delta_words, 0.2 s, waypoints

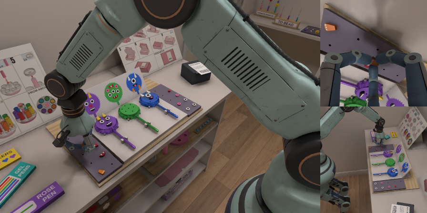R -223 547 466, 0 100 0, -73 0 68, 10, tips 0 -12 132, 11 6 133, -12 7 132. Base. Camera 606, 3 62 78, 100 -4 0

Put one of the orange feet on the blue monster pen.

R right 25 up 19 away 31 tipnear 1 close 10t500502498i494497496m504498497 B500500500
